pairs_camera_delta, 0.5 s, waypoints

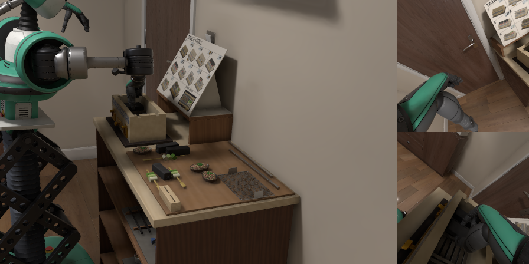R -292 -117 2058, -1 96 30, -37 -28 89, 14, tips 15 26 124, 16 66 125, 6 45 62, -10 42 56, -22 41 51. L -588 -489 2237, -4 94 34, -84 15 -51, 96, tips 15 12 123, 21 -106 124, 4 -106 125, -13 -107 122, -28 -104 102. Base. Camera 1525, 5 -94 -34

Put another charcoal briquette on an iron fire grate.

R: position x=+0 y=+0 z=+0 grip=+2 thumb thumb_x=+0 thumb_y=-1 thumb_z=+0 index index_x=+0 index_y=+2 index_z=+0 middle middle_x=+0 middle_y=+0 middle_z=+0 ring ring_x=+0 ring_y=+0 ring_z=+0 little little_x=+0 little_y=+0 little_z=+0 | L: position x=+0 y=+0 z=+0 rotation rx=-0.1 ry=+0.0 rz=+0.0 | base forward=+0 left=+0 turn_left=+0.0
